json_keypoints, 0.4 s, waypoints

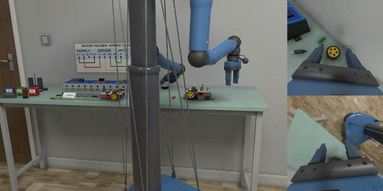R 360 -215 949, 2 0 -100, -100 6 -2, 60. L 474 407 854, 21 81 -55, 97 -25 0, 72. Base. Camera -1018 -1007 1270, 64 72 -24, 74 -67 -3
{"right": {"points": [357.9, -214.8, 1068.8, 400.2, -216.7, 949.6, 320.3, -212.3, 948.0]}, "left": {"points": [448.6, 309.4, 919.5, 518.6, 395.0, 854.1, 429.7, 418.2, 853.8]}, "base": [0.0, 0.0, 0.000]}

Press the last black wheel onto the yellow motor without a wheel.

{"left": {"points": [447.4, 313.3, 910.7, 518.1, 398.5, 845.4, 429.4, 422.4, 845.4]}, "base": [-0.1, 0.0, 0.000]}
